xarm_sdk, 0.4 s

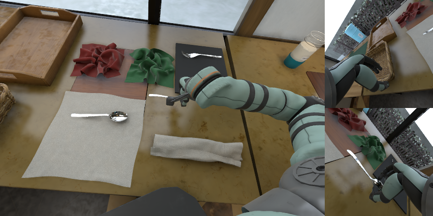R 437 -247 59, -1 0 -100, 95 -32 0, 13, tips 14 21 91, 15 56 92, 5 37 53. L 419 349 143, 0 0 -100, -100 -1 0, 34, tips 13 -16 104, 18 -63 105, 3 -62 105. Base. Head -23 46. Camera 191 -31 498, 44 -27 -85, -38 -92 10
right.set_servo_cartesian([437.5, -247.2, 58.9, -179.8, 0.2, 71.2])
right.set_gripper_position(141)
right.move_thumb(14.3, 20.6, 91.1)
right.move_index(14.6, 55.8, 92.5)
right.move_middle(5.4, 37.3, 53.0)
left.set_servo_cartesian([418.7, 348.9, 142.7, 179.9, 0.1, -89.4])
left.set_gripper_position(359)
left.move_thumb(12.9, -16.0, 104.0)
left.move_index(17.9, -62.8, 105.4)
left.move_middle(3.4, -62.4, 105.2)
base.move(0.0, 0.0, 0.0)
head.move(-22.8, 45.8)

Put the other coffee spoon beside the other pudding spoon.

right.set_servo_cartesian([438.4, -231.0, 58.8, -179.7, 0.2, 70.7])
right.set_gripper_position(0)
right.move_thumb(14.4, 24.1, 89.4)
right.move_index(15.6, 49.6, 90.1)
right.move_middle(5.4, 37.3, 52.9)
left.set_servo_cartesian([418.7, 348.7, 142.8, 179.9, 0.1, -89.4])
left.set_gripper_position(358)
left.move_thumb(13.0, -16.7, 104.0)
left.move_index(17.9, -62.1, 105.3)
left.move_middle(3.5, -62.1, 105.1)
base.move(0.1, 0.1, 0.0)
